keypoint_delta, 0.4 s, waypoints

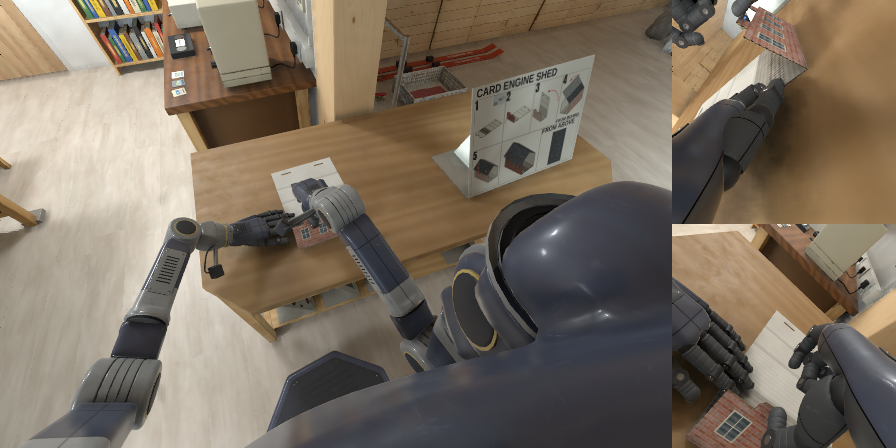R -78 569 404, -9 98 16, -47 -19 86, 27, tips 16 18 106, 16 77 107, 6 44 74, -10 40 66, -22 39 60. L -186 691 373, 25 96 15, -84 29 -45, 30, tips 55 -104 74, 28 -144 97, 5 -155 101, -16 -145 98, -39 -122 85. Base. Camera 1448, 0 84 54, 100 0 0

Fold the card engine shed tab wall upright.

R487532534500501500496497508t499496501i500500500m500500500r500500500l500500500 L509516498494499493471514478t500500500i503508508m503522519r503507507l500500500 B500500500
